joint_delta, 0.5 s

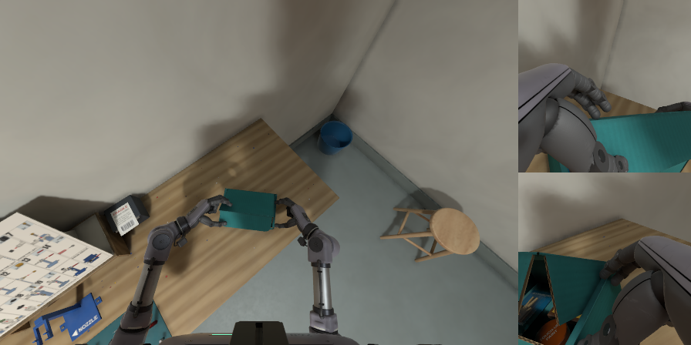R joints -29 -8 117 45 -49 -6, 331 -79 76, 11 75 -66, 99 -7 8, 77, tips 15 1 125, 25 92 126, 5 93 125, -11 40 66, -27 38 60. L joints -27 19 124 78 -50 -11, 322 126 151, -4 -82 -57, -95 20 -23, 56, tips 15 -11 125, 24 -82 125, 5 -83 125, -11 -40 66, -27 -37 59. Torso joints 684. Base. Head 0 69. Camera 216 0 851, 36 0 -93, 0 -100 0

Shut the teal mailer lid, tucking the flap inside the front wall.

R504495494478491515501t499501500i500502500m500500500r500500500l500500500 L494524458649553296463t501479497i499514499m500514498r500500495l500500496 B500500500 E500500
